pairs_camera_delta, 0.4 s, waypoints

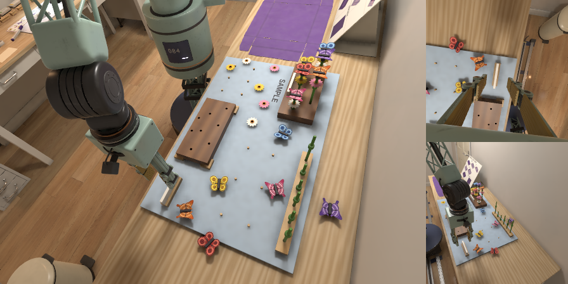R -151 97 663, 15 53 83, -91 -26 33, 64. Base. Camera 1531, -15 -53 -83

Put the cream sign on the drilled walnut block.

position x=+5 y=+12 z=+16 rotation rx=-0.1 ry=+0.1 rz=+0.3 grip=-40 | base forward=+0 left=+0 turn_left=+0.0
